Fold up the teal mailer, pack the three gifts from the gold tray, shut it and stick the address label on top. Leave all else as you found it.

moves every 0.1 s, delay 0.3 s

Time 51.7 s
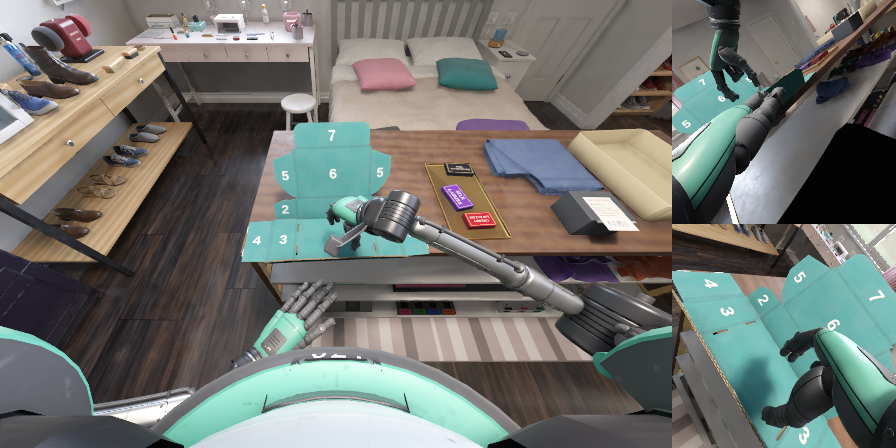C554 R506614324496600507450492586071t515504624i523590625m507589625r490540566l479539559e598583266 L488641279538584538448553433028t556396574i527357597m504348604r482355597l460377585e385571231 E500552

R495503494504518501500
R495504494505518501500
R496504495504516500500
R498502498502510500500
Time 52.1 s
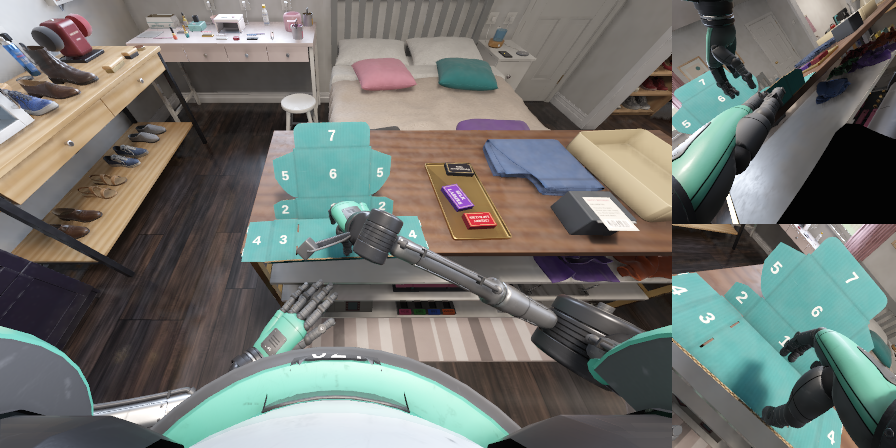C554 R504614321497599513479486597071t515504624i523590625m507589625r490540566l479539559e589591263 L488641279538584538448553433028t556396574i527357597m504348604r482355597l460377585e385571231 E500552

hold
hold
hold
hold
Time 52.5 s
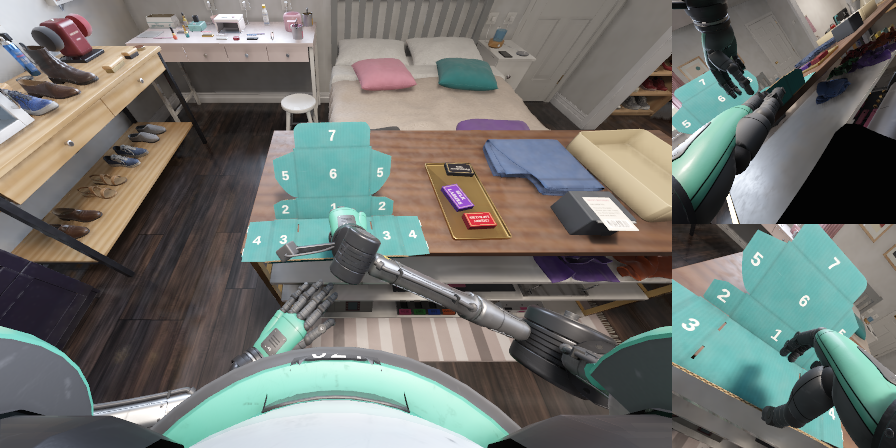C554 R503615320499598517495483598071t515504624i523590625m507589625r490540566l479539559e584594262 L488641279538584538448553433028t556396574i527357597m504348604r482355597l460377585e385571231 E500552

L500499500
R500499499 L499498498
R499498498
hold
L500500499
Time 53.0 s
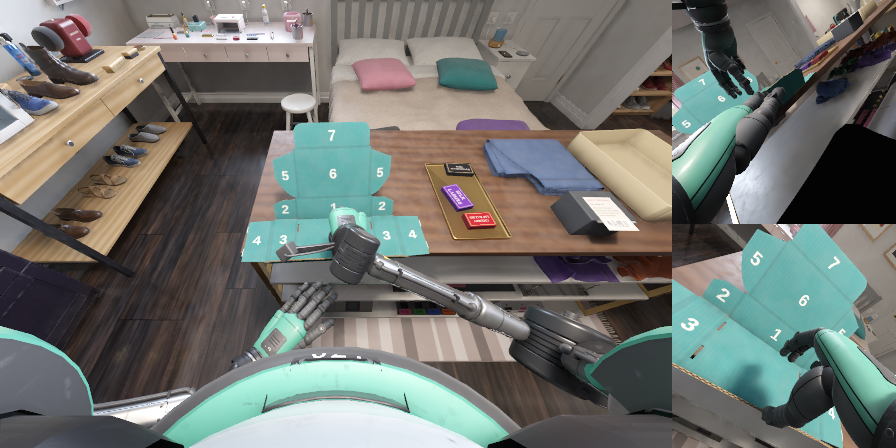C554 R503615320499599517495483598071t515504624i523590625m507589625r490540566l479539559e584594262 L488641278538584538448553433028t556396574i527357597m504348604r482355597l460377585e385570231 E500552

hold
hold
hold
L498500501498501499500
L496499503495503498500
